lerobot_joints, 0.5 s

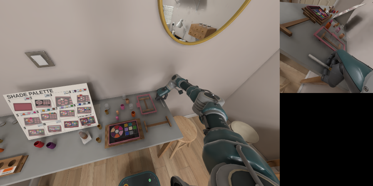R joints 64 39 -75 35 118 -79 -105, 598 -309 -4, 1 1 -100, -1 100 1, 8, tips 18 31 106, 18 63 108, 6 44 74, -10 40 66, -22 39 60. Torso joints 707. Base. Camera 132 -22 629, 68 -15 -72, -22 -98 0
{"j1.pos": 64.0, "j2.pos": 39.4, "j3.pos": -75.0, "j4.pos": 35.5, "j5.pos": 117.9, "j6.pos": -79.3, "j7.pos": -105.5, "grip.pos": 8, "thumb_x.pos": 17.7, "thumb_y.pos": 30.6, "thumb_z.pos": 106.2, "index_x.pos": 17.7, "index_y.pos": 63.3, "index_z.pos": 107.6, "middle_x.pos": 6.2, "middle_y.pos": 43.5, "middle_z.pos": 74.1, "ring_x.pos": -9.9, "ring_y.pos": 40.0, "ring_z.pos": 66.2, "little_x.pos": -21.6, "little_y.pos": 39.1, "little_z.pos": 59.9, "t1.pos": 706.8, "forward.pos": 0.0, "left.pos": 0.0, "turn_left.pos": 0.0}

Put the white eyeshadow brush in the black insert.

{"j1.pos": 63.9, "j2.pos": 39.3, "j3.pos": -75.0, "j4.pos": 35.3, "j5.pos": 117.9, "j6.pos": -79.3, "j7.pos": -105.6, "grip.pos": 0, "thumb_x.pos": 17.7, "thumb_y.pos": 35.0, "thumb_z.pos": 106.2, "index_x.pos": 18.7, "index_y.pos": 54.9, "index_z.pos": 107.4, "middle_x.pos": 6.1, "middle_y.pos": 44.3, "middle_z.pos": 74.2, "ring_x.pos": -10.0, "ring_y.pos": 40.0, "ring_z.pos": 65.8, "little_x.pos": -21.4, "little_y.pos": 39.0, "little_z.pos": 59.3, "t1.pos": 706.7, "forward.pos": 0.0, "left.pos": 0.0, "turn_left.pos": 0.0}
